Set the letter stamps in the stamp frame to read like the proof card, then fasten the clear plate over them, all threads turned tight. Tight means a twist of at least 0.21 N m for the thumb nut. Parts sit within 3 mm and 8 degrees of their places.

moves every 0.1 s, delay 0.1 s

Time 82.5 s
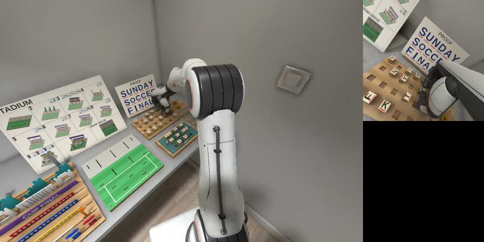C544 R470650432500600500428500570002t524549655i526582657m509562605r486557594l470556585e516542321

Rt501506497i501495497m500499495l501500496
R500498499m500500495r500500496l501501496
R501495499t501507497i501494497m500500495r500500496l501501496
R501486499i501494498m500500496r500501496
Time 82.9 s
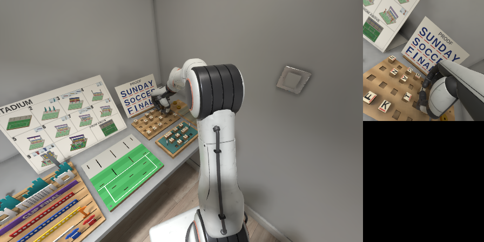C544 R470649432500600500428500570001t525549655i526582656m509562598r486557588l470557579e516542320

R503476497m500500496r500501496l500501497
R510468488m500500496r500501496l500501497
R520466476m500500496r500501496l500501497
R529473466500501500500m500500496r500501496l500501497
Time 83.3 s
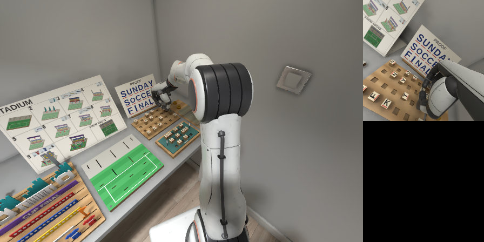C544 R474637427500600500428500570001t525549655i526582657m509562593r486558583l470558575e519537311

R533484460
R535493457m500502498r499502498l500501498
R536497457499501500500
R536500456
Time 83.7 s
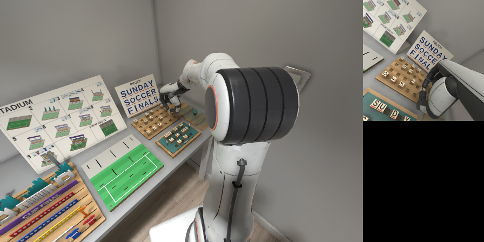C544 R489633410499600502430498571002t525549655i526582657m509563590r486560580l469559573e523531293

R536502456
R536506457498500499500
R533510460498501499500
R523515472
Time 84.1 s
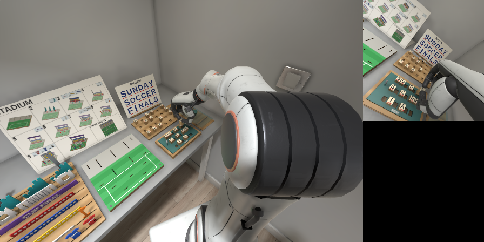C544 R504635392499600502431498572002t525549655i526582657m509563590r486560580l469559572e524530276

R513517484
R506512493
hold
hold
